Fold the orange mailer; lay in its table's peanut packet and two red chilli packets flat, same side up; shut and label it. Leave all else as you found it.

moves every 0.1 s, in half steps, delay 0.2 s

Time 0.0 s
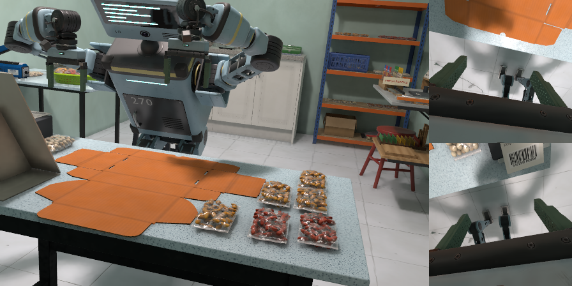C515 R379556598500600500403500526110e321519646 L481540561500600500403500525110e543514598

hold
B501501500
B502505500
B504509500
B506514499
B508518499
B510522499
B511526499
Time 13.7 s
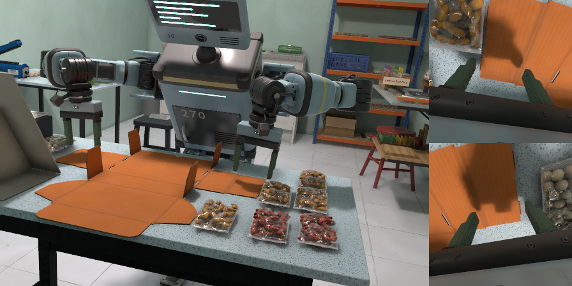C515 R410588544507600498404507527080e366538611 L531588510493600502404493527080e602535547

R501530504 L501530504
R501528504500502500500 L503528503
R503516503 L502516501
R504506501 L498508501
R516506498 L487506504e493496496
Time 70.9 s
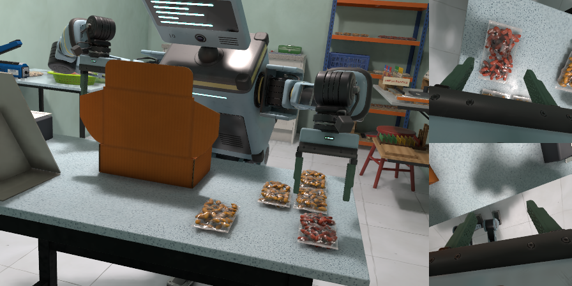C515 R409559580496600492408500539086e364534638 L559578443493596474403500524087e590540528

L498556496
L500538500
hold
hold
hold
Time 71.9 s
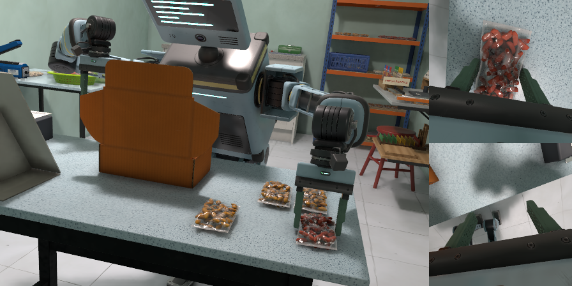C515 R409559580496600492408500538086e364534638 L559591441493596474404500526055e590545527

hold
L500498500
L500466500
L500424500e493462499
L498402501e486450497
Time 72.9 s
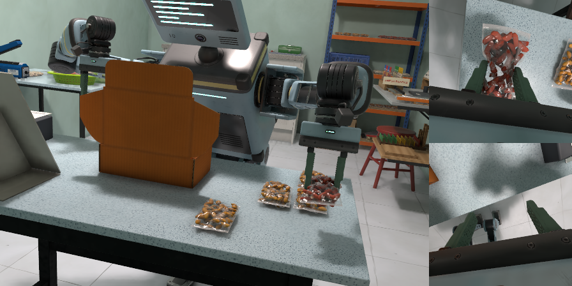C515 R409559580496600492408500538086e364534637 L557568445492596474404500527043e592534529

L478498602
L475502612e563504537
L475502617
L475502617
L468502611
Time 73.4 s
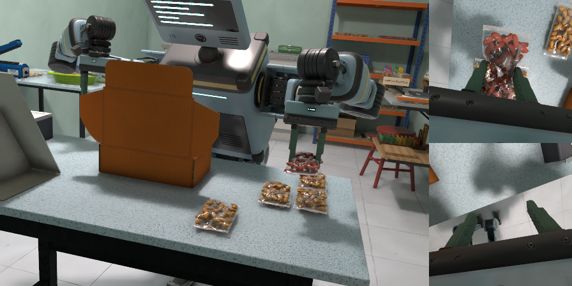C515 R409559580496600492408500538086e364534638 L552564471493596473404500526043e609536538

L459502604
L445502592e500492500
L430502577e475488482
L413502562e451486466
L401502548e430484456
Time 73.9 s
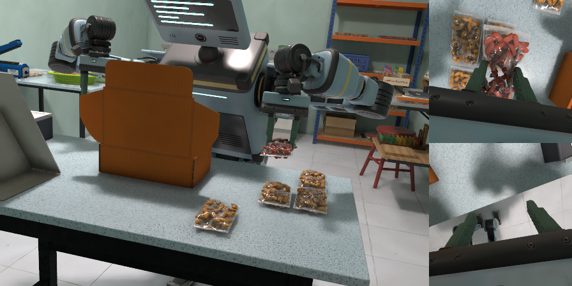C515 R409559580496600492408500538086e364534638 L541564498493596473404500526043e611535540

L392502538e418480454
L389502535500502500500
L386500534
L386500534
L386502534e392484476
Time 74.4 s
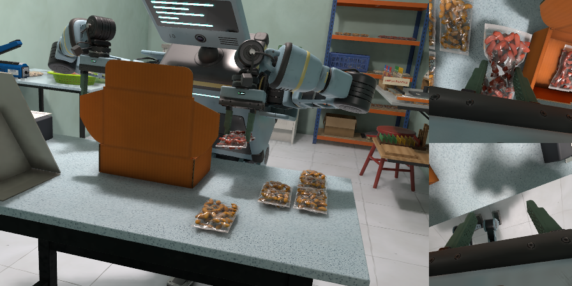C515 R409559580496600492408500538086e364534637 L516565509493596473404500527043e594531530

L388502534e392484484
L417500524e419488493
L463500511
hold
L502500499
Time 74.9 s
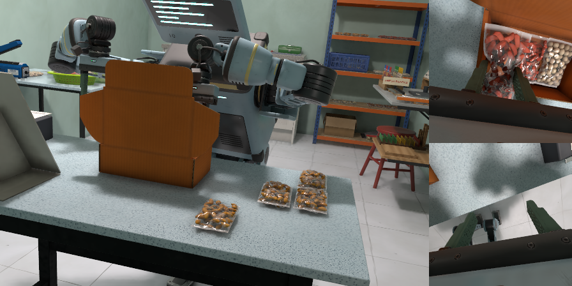C515 R408559580496600492408500538086e364534637 L486565518493596473404501527043e565527524

hold
L500500500
hold
hold
hold
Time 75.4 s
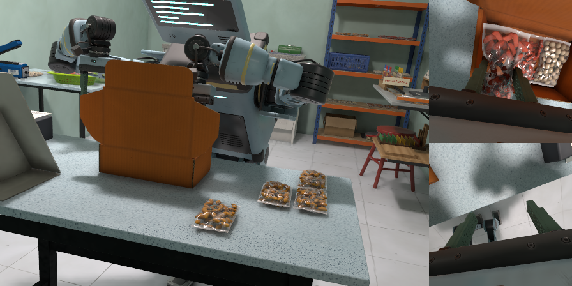C515 R409559580496600492408500538086e364534638 L486565518493596473404500527043e565528524

L496522484
L493546473
L493564479
L497568493
L500568500e503528497
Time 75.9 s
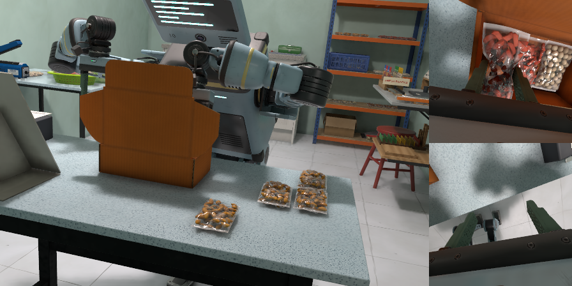C515 R409559580496600492408500538086e364534638 L485572514493596473404500527043e565532523

L500562500
L499552498
L500544500500500500516
L501524502
hold
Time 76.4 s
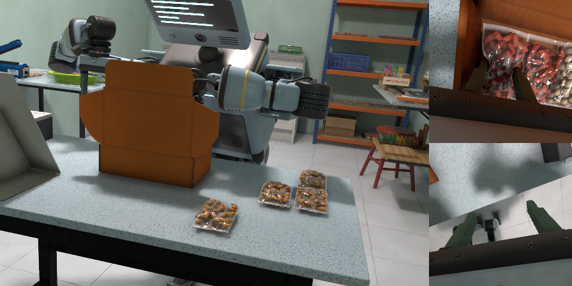C515 R409559580496600492408500538086e364534638 L485588514493596473404500527043e566540522

hold
L500500500
hold
hold
hold
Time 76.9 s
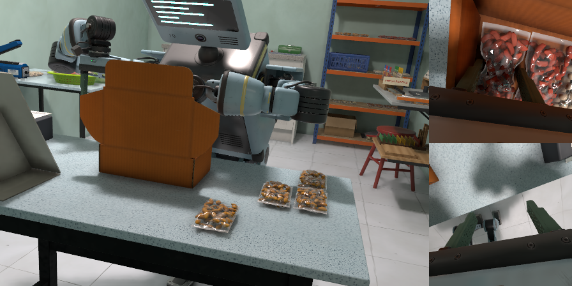C515 R409559580496600492408500538086e364534638 L485590514493596473404500527059e566541522

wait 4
L500458500
L501416502
L509402505e507450506
L521414509502500499507e514454507
L551436513506502498500e541468509
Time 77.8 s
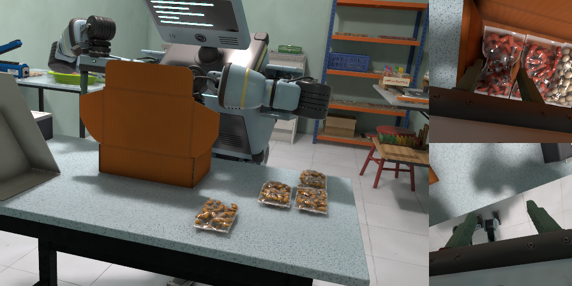C515 R409559580496600492408500538086e364534637 L485581514493596473404500527059e565537523

L580458521509506496506e572488511
L602470527512508497500e592494518
L610476530514508496507
L612478529513508495500
L612476529513508495507
